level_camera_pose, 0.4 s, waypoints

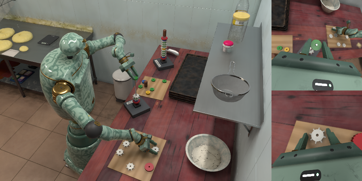R 75 1293 884, 71 71 0, 1 0 -100, 62. L -46 998 1284, 55 69 -47, -59 -8 -81, 36. Base. Camera 2120, -3 66 75, 100 4 0
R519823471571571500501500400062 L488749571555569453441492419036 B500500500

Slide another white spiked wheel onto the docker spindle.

L488751572555569453441492419031
